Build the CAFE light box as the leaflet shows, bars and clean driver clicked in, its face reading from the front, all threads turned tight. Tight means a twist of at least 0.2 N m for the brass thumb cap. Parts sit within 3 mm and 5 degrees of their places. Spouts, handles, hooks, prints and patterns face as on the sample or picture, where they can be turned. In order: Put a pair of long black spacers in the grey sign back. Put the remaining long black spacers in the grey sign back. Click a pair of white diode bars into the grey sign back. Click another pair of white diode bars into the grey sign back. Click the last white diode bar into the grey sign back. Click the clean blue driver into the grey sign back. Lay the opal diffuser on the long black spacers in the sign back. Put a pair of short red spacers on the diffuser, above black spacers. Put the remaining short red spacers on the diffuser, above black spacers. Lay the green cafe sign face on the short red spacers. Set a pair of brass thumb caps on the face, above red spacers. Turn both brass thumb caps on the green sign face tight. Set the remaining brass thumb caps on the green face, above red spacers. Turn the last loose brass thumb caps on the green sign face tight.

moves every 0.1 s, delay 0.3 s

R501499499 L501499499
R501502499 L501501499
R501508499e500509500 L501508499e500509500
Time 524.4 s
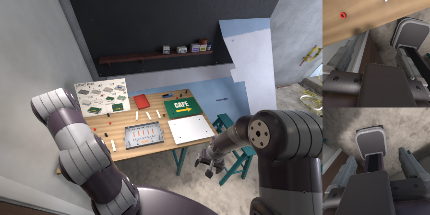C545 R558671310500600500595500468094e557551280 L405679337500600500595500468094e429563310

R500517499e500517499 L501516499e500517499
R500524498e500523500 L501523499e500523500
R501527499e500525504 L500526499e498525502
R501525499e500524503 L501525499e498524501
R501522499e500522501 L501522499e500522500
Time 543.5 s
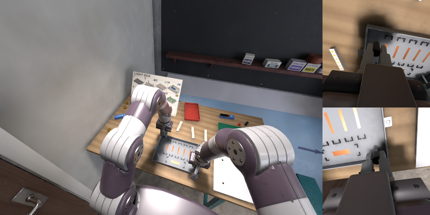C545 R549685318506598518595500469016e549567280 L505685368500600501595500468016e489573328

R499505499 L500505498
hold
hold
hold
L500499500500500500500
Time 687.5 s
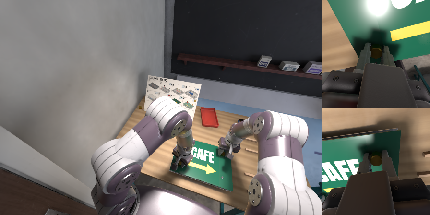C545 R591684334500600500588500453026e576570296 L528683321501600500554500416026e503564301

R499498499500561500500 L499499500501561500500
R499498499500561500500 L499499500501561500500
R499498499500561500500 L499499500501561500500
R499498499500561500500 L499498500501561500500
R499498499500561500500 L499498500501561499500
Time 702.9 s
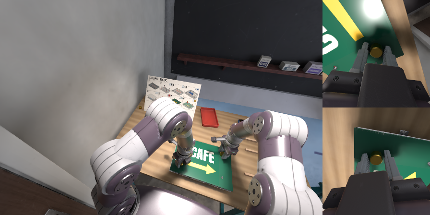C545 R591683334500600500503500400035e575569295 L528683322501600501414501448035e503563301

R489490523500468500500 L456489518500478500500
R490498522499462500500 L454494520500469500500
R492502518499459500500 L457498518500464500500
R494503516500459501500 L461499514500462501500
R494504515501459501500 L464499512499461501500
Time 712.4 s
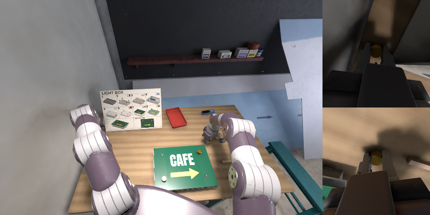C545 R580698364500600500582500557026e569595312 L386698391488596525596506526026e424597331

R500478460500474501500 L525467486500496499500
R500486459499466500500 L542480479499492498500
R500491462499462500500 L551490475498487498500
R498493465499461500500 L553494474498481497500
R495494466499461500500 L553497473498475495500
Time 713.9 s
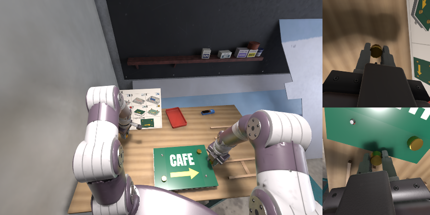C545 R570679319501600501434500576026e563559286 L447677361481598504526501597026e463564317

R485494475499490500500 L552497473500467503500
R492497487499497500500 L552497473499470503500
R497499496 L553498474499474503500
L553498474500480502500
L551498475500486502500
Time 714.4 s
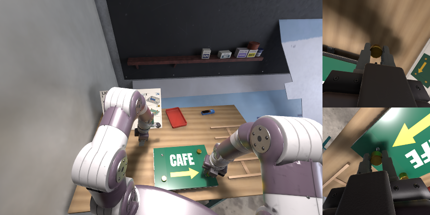C545 R560676304501600500410501543026e557554278 L474676348478597492468500595026e478563313

L542497478499492501500
L530498484499496500500
L516499492
L506500497500499499500
hold
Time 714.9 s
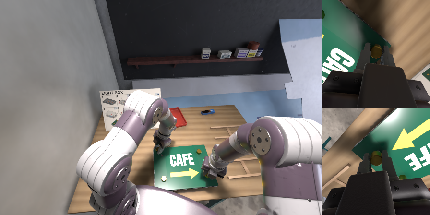C545 R560676303500600500410500543026e557554278 L499675336477596486444499583026e490564308

hold
hold
hold
R500505503 L498505499497500499500
R500512507 L497512498495499497500
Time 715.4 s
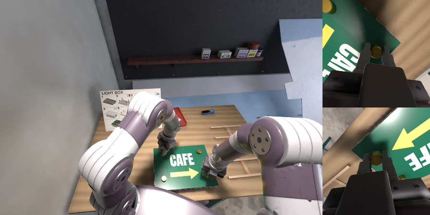C545 R560676303500600500410500543026e557554278 L502675334478597486443500582026e491564308

R500513506 L497513499
R500510502 L499510499499500499500
R500506499 L500506498
R500503498 L500503498
R500502499 L500502499
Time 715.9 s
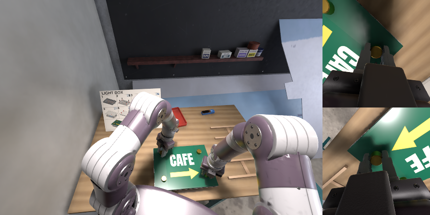C545 R560681305500600499410501543026e558558282 L501680334481596481443505582026e491568311

R499502500 L499503500
R499503500 L499503500
R500503499 L499503499
R500502499 L499502499
hold
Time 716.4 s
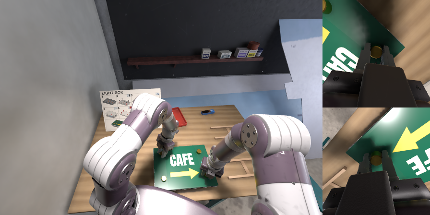C545 R560683306500600500410500543026e557559284 L501682334481596481443505582026e492569313

hold
L500499500
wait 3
L500500500500500500510
hold
hold
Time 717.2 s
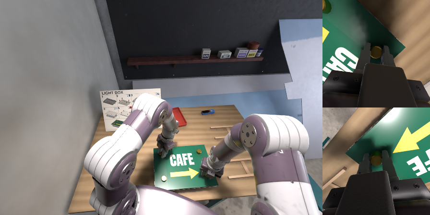C545 R560683306500600500410500543026e558559285 L501682334481596481443505582026e492569313

L499499499
L499499499502498498500
L500501500508494494500
L500501500514490490500
L500500501515488488500
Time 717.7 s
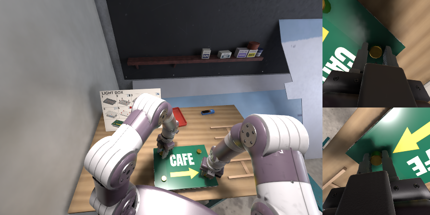C545 R560683306500600500410500543026e558559285 L501682335482597481442505581036e492569313

L501499501512490489500
L501499501507495494500
hold
hold
L500499500500500500500
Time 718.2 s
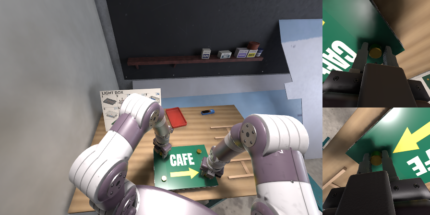C545 R560683306500600500410500543026e558559285 L501683335500600501430500571036e486564306

hold
R499501499500509500500 L500500499500509500484
R499501500500531500500 L500501498500532500500
R499501500501550500500 L499501499500551500500
R499501500501559500500 L499501500500560500500
R499501500500560500500 L499501500500561500500
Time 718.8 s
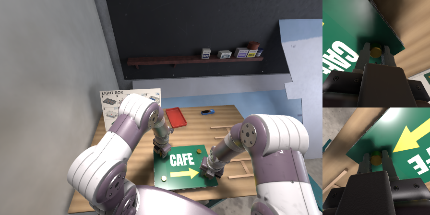C545 R560683306500600500419500559026e558559285 L501683335500600501445499583026e485564306

R499501500500561500500 L499501500500562500500
R499501500500561500500 L498501500500561500490
R499501499500560500500 L498501500500561500500
R499501499500560500500 L499501500500561500500
R499501499500561500500 L499501501500562501500
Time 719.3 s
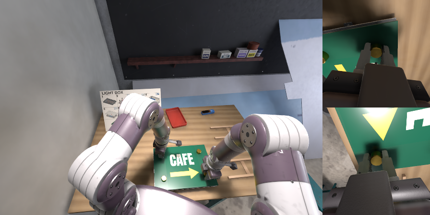C545 R560683306500600500513500599026e558559285 L502683335501600501548499588026e485564307

R499501499500561500500 L499501501500562500500
R499501499500561500500 L499501501500561500500
R499501499500561500500 L499501501501561500500
R499501499500560500500 L499501501501562500500
R499501499500560500500 L499501501501562500500
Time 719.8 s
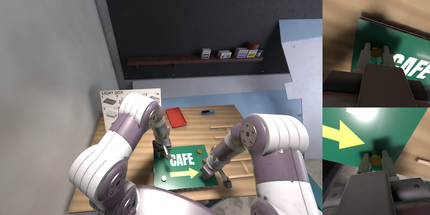C545 R560683306500600500589500545026e558559285 L501683335501600500600499507026e486564307

R499501499500561500500 L499501501501561500500
R499501499500561500500 L500500501501561500500
R499500499500560500500 L500500501501562500500e499501499
R499500499500560500500 L500500500501562500500
R499500500500561500500 L500500500501561500500
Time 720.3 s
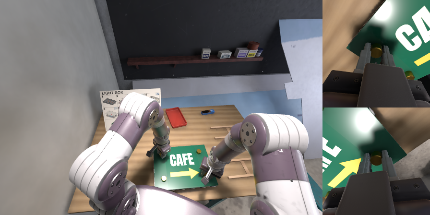C545 R560683306500600501574500433026e558559285 L501683335501600500542500409026e486564307

R499500500500561500500 L500500500501561500500
R499500500500561500500 L500500500501561500500
R499500500500560500500 L500500500501561500500
R499500500500560500500 L500500500501561500500
R499500500500561500500 L500500500501561500500
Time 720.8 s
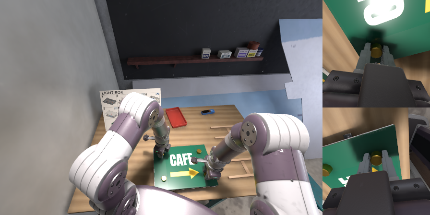C545 R560683306500600501476501403026e558559285 L501683335500600500437500422026e486564307

R499500500500561500500 L500500499500561500500
R499500500500552500500e500501502 L500500499500552499500e498502497
R499500500500529500500 L499500499500529499500
R499500500500510500500
L499500499500501500500
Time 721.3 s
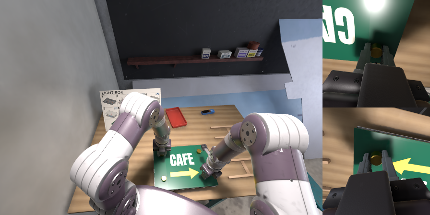C545 R560683306500600500404500472026e558559285 L501682335500600501401500517026e486564307

hold
hold
R499501500500476500510 L499500499500475499510
R499501500500451500508 L499501499500451499508
R499501499500440501500 L499501500500440500500
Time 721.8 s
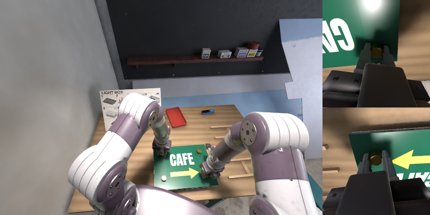C545 R560683306500600500402500480026e558559285 L501682335500600501403500525026e485564306

R500499499500439501500 L500499499500439500500
R500499499500439500500 L500499499500439500500
R500499499500439500500 L500499499500439500500
R499500499500439500500 L500499499500439500500
R500500499500439500500 L500499499500439500500
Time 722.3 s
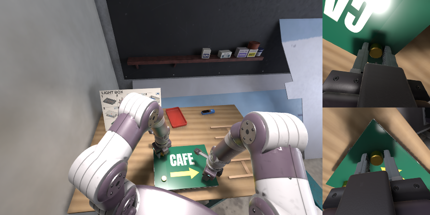C545 R560683306500600500463500407034e558559286 L501683335500600501427501432034e485564306

R500499499500439500500 L500499499500439500500
R500499499500439500500 L500499499500439500500
R499499499500439500500 L500499499500439500500
R499499499500439500500 L500500499500439500500
R500499499500439500500 L500500499500440500500
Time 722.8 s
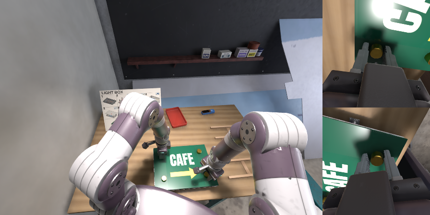C545 R560683306500600500567500425034e558559286 L501683335500600501528501404034e486563306

R500500499500439500500 L500499499500440500500
R500500499500439500500 L499499499500439499500
R500499498500439500500 L499500499500439499500
R500499498500439500500 L499500499500439500500
R500499499500439500500 L500499499500439500500
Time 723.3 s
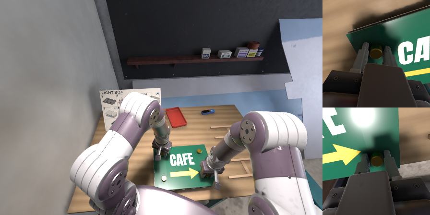C545 R560683306500600500597500526034e558559286 L501683335500600501598500481034e486563307

R500500499500439500500 L500499499500439500500
R500500499500439500500 L500499499500439500500
R499499499500439500500 L500499499500439500500
R499499499500439500500 L500499499500439500500
R500499499500439500500 L500499499501439500500
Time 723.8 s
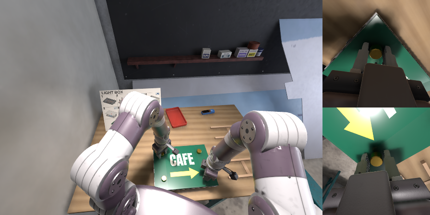C545 R560683306500600500520500598034e558559286 L501683335500600500561500580034e486563307

R500499499500440500500 L500499499501439500500
R500499499501440500500 L500499500500440500500
R500500500501443501500 L500499500500443499500
R500500500500463500500 L500500499500464500500
R500499499500486500500 L500500499500486500500
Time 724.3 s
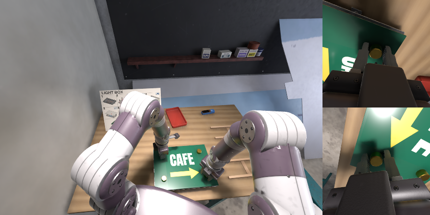C545 R560683306500600500422500562034e558559287 L501683335500600500456500590034e486563307

hold
L499499499
R499499499500504500486 L499499499501504500486
R499500499500525500500 L500499499501525500500
R500500499500547500500 L499499500500547500500
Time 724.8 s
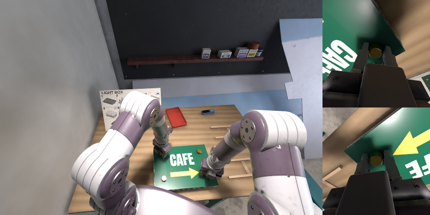C545 R560683306500600500406500534034e558558287 L501683335500600500430500571034e486563307

R499500499500558500500 L499499499500559500500
R500500499500561499500 L499499499500561500500
R500500499500561499500 L499499499500561500490
R500500499500561500490 L499499499501561500500
R500500499500561500500 L499499499501561500500
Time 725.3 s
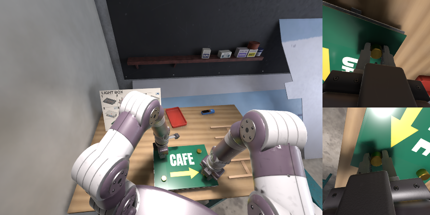C545 R560683305500600500457500590026e558558287 L501683335501600500500500600026e486563307

R500499499500561500500 L499499499500561500500
R500499499500561500500 L499499499501561500500
R500499499500561500500 L499499499501561500500
R499499498500561500500 L499499499500561500500
R499499498500561500500 L499499499500561500500
